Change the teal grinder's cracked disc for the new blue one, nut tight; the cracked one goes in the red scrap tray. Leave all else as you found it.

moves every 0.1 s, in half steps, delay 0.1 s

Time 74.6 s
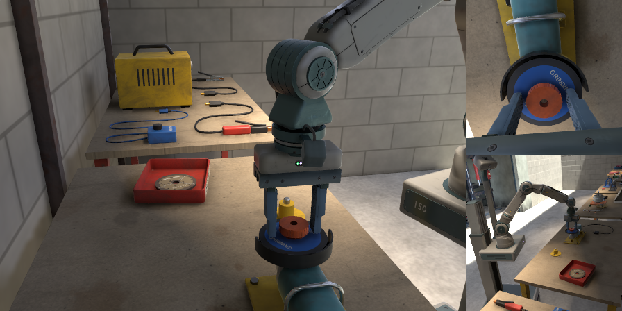C521 R520578377500600500403500477055e591486416

R500500500498390500500
R500500500500390500500
R502500500500388500500
R500500500500388500500
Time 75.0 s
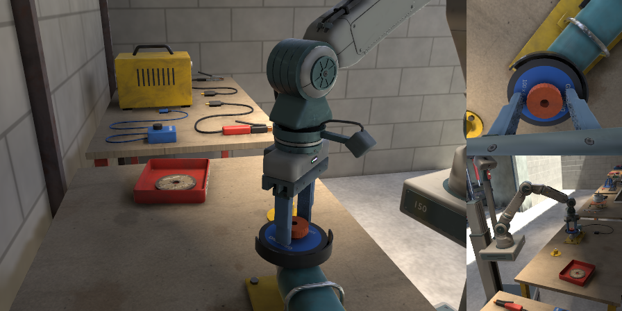C521 R520578377500600500452500412055e589486421

R500500502500390500500
R500500500498390500500
R500500500498390500500
R500500500500390500500
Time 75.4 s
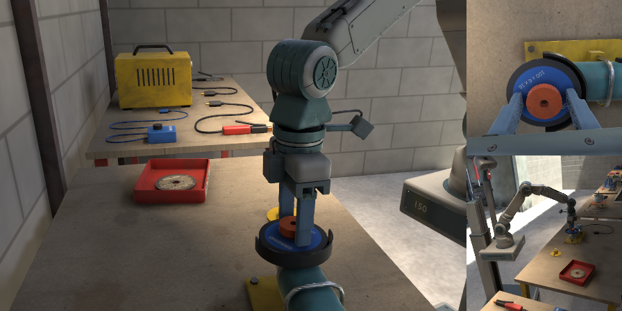C521 R520578377500600500532500405055e585486425

R500500500500390500500
R500500500500390500500
R500498502500390500500
R500500500498388500500
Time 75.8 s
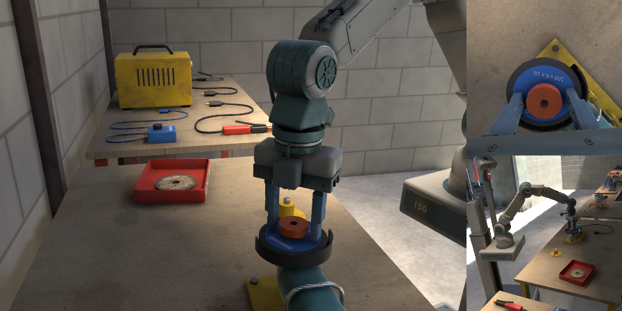C521 R520578377500600500591500459055e582487430

R500500500498388500500
R500500500500390500500
R500500500500390502500
R500500500498390500500
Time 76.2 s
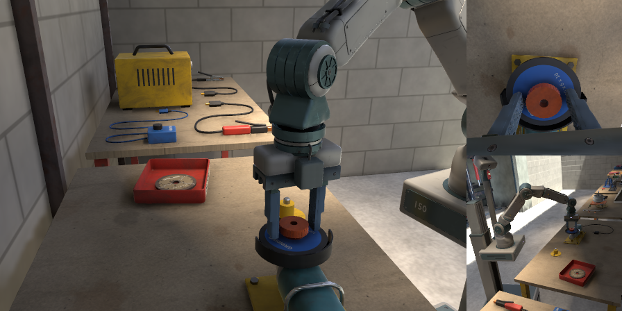C521 R520578377500600500592500540055e578489435

R500500502498390500500e477514529
R500498500500390502500
R500500500500390502500
R500500498500390500500
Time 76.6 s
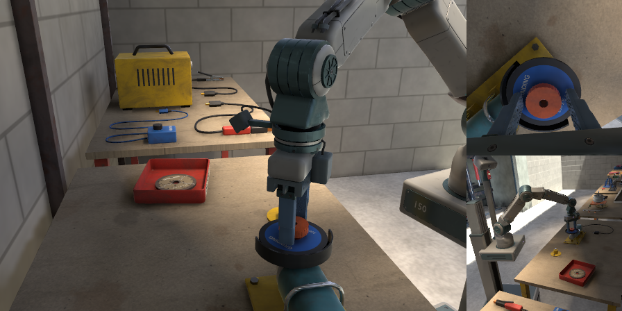C521 R520578377500600500532500595055e574492440

R500500500500390500500
R500500500498390500500
R500500502498388500500
R498500502500396500500
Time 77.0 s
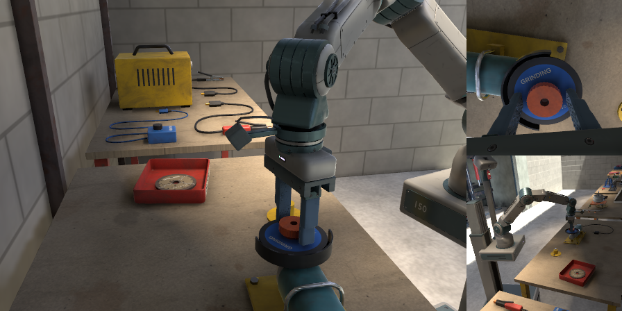C521 R520578377500600500452500588055e570495445

R500500500500436500500
R500500498500478500500
hold
R500500500500500500460
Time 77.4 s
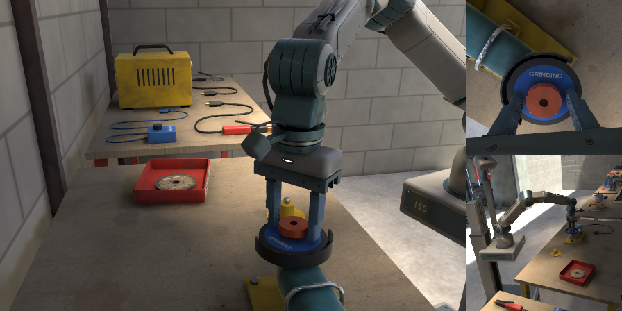C521 R519578377500600500422500563055e567498448

R502500500500500500460
R500498502500500500460
hold
R500500502500508500500
R500500502500546500500e506494496
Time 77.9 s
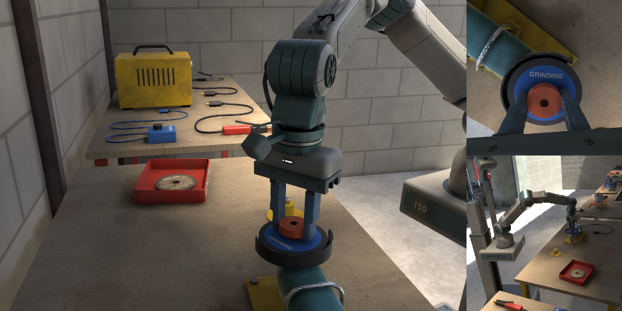C521 R520578377500600500422500562040e567498448

R500500500500588500500
R500500500500608500500
R500500500502612500500
R500500500502610498500
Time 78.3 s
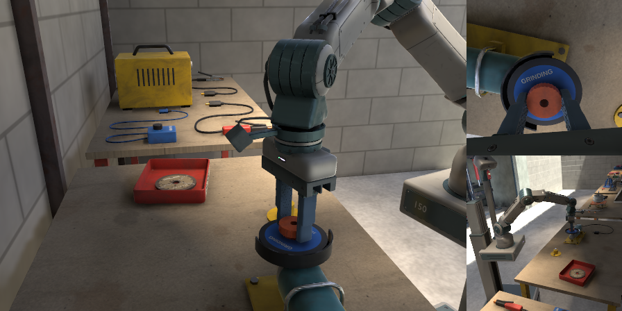C521 R520578377500600500465500594040e570495445

R500500500500610498500
R500500500502612500500
R500500500502612500500
R500500500502610500500
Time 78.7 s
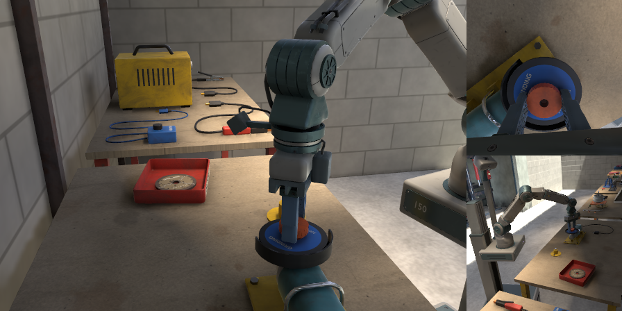C521 R519578377500600500546500589040e574491440

R500500500502610500500
R500500500502610500500
R500500500502610498500e512494480
R500500500500610498500
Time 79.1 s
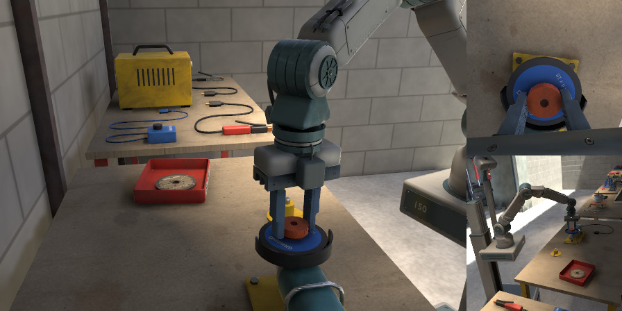C521 R519578377499600500596501527040e579489434

R500500500500612498500
R500500500502612498500
R500502500502610498500
R500502500500610498500
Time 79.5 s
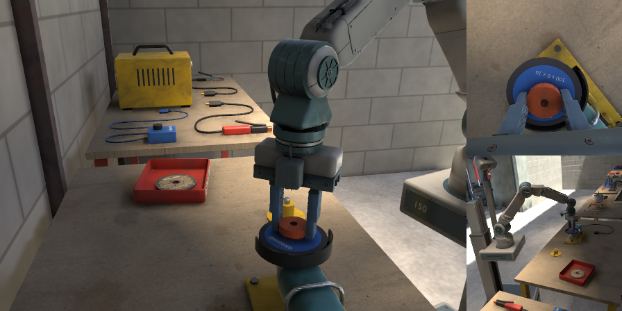C521 R519578377499600500585501447040e583487430

R500502500500610498500
R500502500500610498500
R500502500500610498500
R500502500500612500500
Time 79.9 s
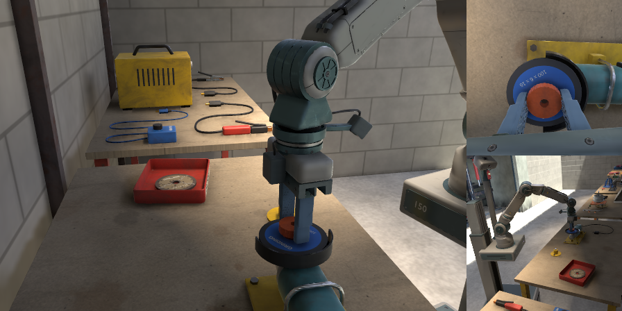C521 R520578377500600500518500402040e586486424

R500502500500612500500
R500502502500610500500
R500502502500610500500
R500502502500610500500
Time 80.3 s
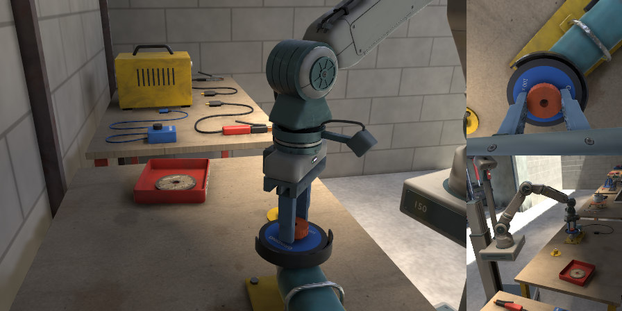C521 R519578377500600500440500420040e589486419

R500502502500610500500e510502484
R500502502502610500500
R500502502502612498500
R500502502502612498500
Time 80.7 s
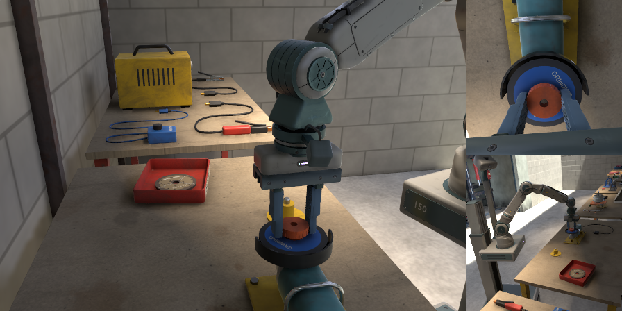C521 R519578377500600500401500490040e592486415

R502502502502610498500
R502502502502610498500
R502502502502604498500
R502502502500564498500
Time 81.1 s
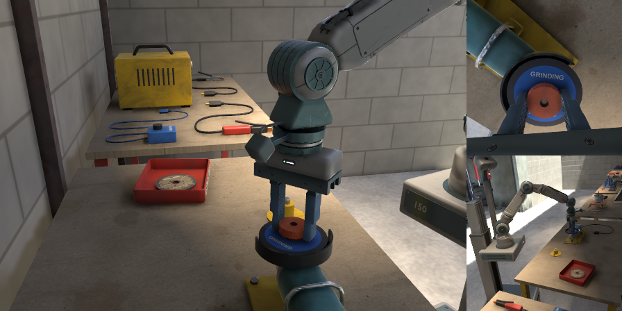C521 R519578377499600500426500567040e595487410

R502502502500522498500
hold
R502502502500500498500
R502502502500500498515
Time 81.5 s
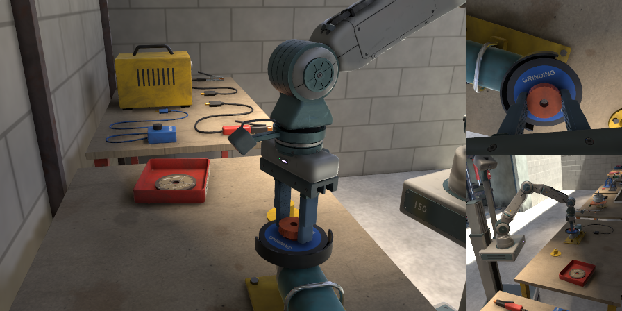C521 R519578377499600500448500585040e596488408

hold
hold
hold
R498500500500492500500
